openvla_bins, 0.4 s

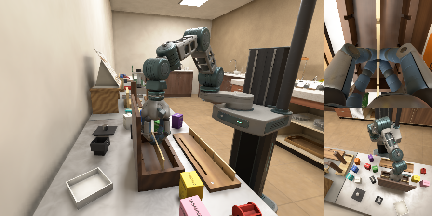R -26 120 593, -3 96 28, -85 -17 49, 7, tips 0 -13 156, 13 0 156, 0 13 157, -13 0 156. Camera 376, 2 -96 -28

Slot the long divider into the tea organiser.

128 139 131 128 128 128 0 128 128 128 128 128 128 128 128 128 128 128 128
